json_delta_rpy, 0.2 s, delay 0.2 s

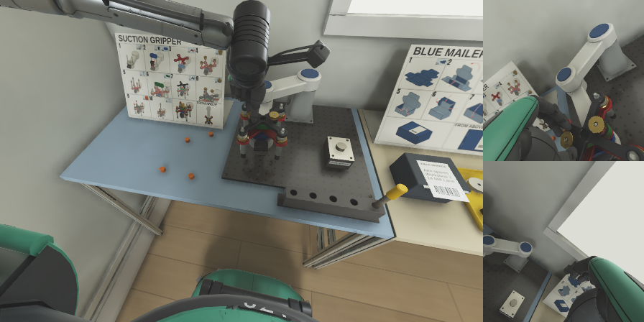R 478 -213 498, 0 0 -100, 100 0 0, 96, tips 15 -12 123, 21 106 124, 4 106 125, -13 107 122, -28 104 102. L 506 65 192, 0 1 -100, -98 -20 0, 24, tips 17 -28 124, 23 -67 125, 5 -66 125, -10 -43 56, -22 -41 51. Base. Head 11 45. Camera 140 15 478, 59 14 -80, 19 -98 -3

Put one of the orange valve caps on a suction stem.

{"left": {"grip": 0.46, "thumb": {"thumb_x": -0.5, "thumb_y": 7.3, "thumb_z": 1.0}, "index": {"index_x": 1.0, "index_y": -7.7, "index_z": 0.0}, "middle": {"middle_x": 0.6, "middle_y": -7.5, "middle_z": 1.0}, "ring": {"ring_x": 0.0, "ring_y": 0.1, "ring_z": 1.6}, "little": {"little_x": -0.6, "little_y": 0.7, "little_z": 3.2}}}
